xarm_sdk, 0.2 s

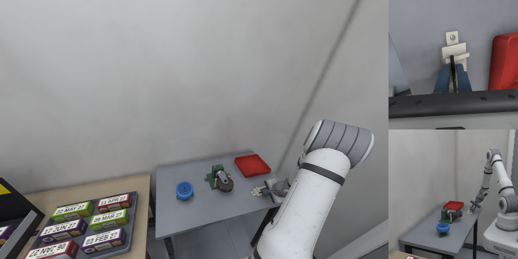R 466 -288 26, 49 10 -87, 85 16 50, 13. Camera 13 147 744, 86 -3 -52, -4 -100 0
arm.set_servo_cartesian([466.3, -288.2, 26.1, 150.0, -0.3, 100.9])
arm.set_gripper_position(99)

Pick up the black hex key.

arm.set_servo_cartesian([466.4, -288.3, 25.9, 150.0, -0.3, 101.0])
arm.set_gripper_position(13)
